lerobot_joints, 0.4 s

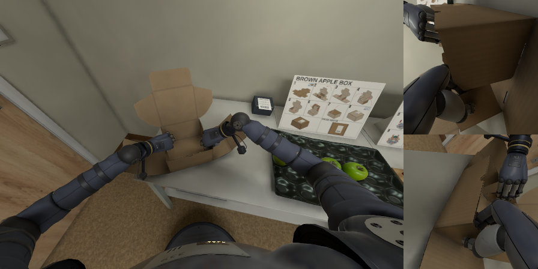R joints 39 37 -49 104 72 -66 -55, 496 -88 61, 29 2 -96, -10 99 -1, 0, tips 15 36 124, 21 50 124, 4 51 125, -13 51 121, -28 51 110. L joints 29 45 -53 111 34 -33 -46, 552 116 67, 79 3 -61, -4 100 -1, 0, tips 7 -39 123, 21 -54 126, 4 -52 125, -12 -51 121, -30 -51 110. Torso joints 662. Camera 121 -10 609, 64 -7 -76, -12 -99 0
{"right_j1.pos": 39.3, "right_j2.pos": 37.0, "right_j3.pos": -49.2, "right_j4.pos": 103.5, "right_j5.pos": 71.6, "right_j6.pos": -66.4, "right_j7.pos": -55.4, "right_grip.pos": 0, "right_thumb_x.pos": 14.7, "right_thumb_y.pos": 36.3, "right_thumb_z.pos": 123.9, "right_index_x.pos": 21.0, "right_index_y.pos": 49.9, "right_index_z.pos": 124.0, "right_middle_x.pos": 3.6, "right_middle_y.pos": 50.7, "right_middle_z.pos": 125.0, "right_ring_x.pos": -12.9, "right_ring_y.pos": 51.3, "right_ring_z.pos": 121.0, "right_little_x.pos": -28.4, "right_little_y.pos": 51.1, "right_little_z.pos": 109.9, "left_j1.pos": 29.4, "left_j2.pos": 45.3, "left_j3.pos": -52.6, "left_j4.pos": 111.2, "left_j5.pos": 34.2, "left_j6.pos": -32.8, "left_j7.pos": -46.1, "left_grip.pos": 0, "left_thumb_x.pos": 6.8, "left_thumb_y.pos": -38.6, "left_thumb_z.pos": 123.0, "left_index_x.pos": 20.6, "left_index_y.pos": -54.0, "left_index_z.pos": 125.7, "left_middle_x.pos": 4.5, "left_middle_y.pos": -51.8, "left_middle_z.pos": 125.0, "left_ring_x.pos": -12.1, "left_ring_y.pos": -51.0, "left_ring_z.pos": 121.0, "left_little_x.pos": -30.4, "left_little_y.pos": -50.7, "left_little_z.pos": 110.3, "t1.pos": 661.8}

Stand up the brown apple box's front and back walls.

{"right_j1.pos": 38.9, "right_j2.pos": 36.7, "right_j3.pos": -49.4, "right_j4.pos": 102.5, "right_j5.pos": 71.7, "right_j6.pos": -66.1, "right_j7.pos": -55.4, "right_grip.pos": 0, "right_thumb_x.pos": 21.4, "right_thumb_y.pos": 54.1, "right_thumb_z.pos": 117.7, "right_index_x.pos": 20.6, "right_index_y.pos": 48.4, "right_index_z.pos": 124.1, "right_middle_x.pos": 3.9, "right_middle_y.pos": 48.3, "right_middle_z.pos": 124.0, "right_ring_x.pos": -12.4, "right_ring_y.pos": 47.7, "right_ring_z.pos": 119.9, "right_little_x.pos": -28.6, "right_little_y.pos": 48.6, "right_little_z.pos": 109.4, "left_j1.pos": 31.5, "left_j2.pos": 44.9, "left_j3.pos": -55.3, "left_j4.pos": 108.1, "left_j5.pos": 39.5, "left_j6.pos": -33.9, "left_j7.pos": -47.5, "left_grip.pos": 0, "left_thumb_x.pos": 16.9, "left_thumb_y.pos": -55.7, "left_thumb_z.pos": 117.5, "left_index_x.pos": 20.3, "left_index_y.pos": -43.9, "left_index_z.pos": 122.1, "left_middle_x.pos": 4.7, "left_middle_y.pos": -48.3, "left_middle_z.pos": 123.4, "left_ring_x.pos": -11.9, "left_ring_y.pos": -49.7, "left_ring_z.pos": 120.5, "left_little_x.pos": -27.9, "left_little_y.pos": -48.9, "left_little_z.pos": 109.6, "t1.pos": 660.7}
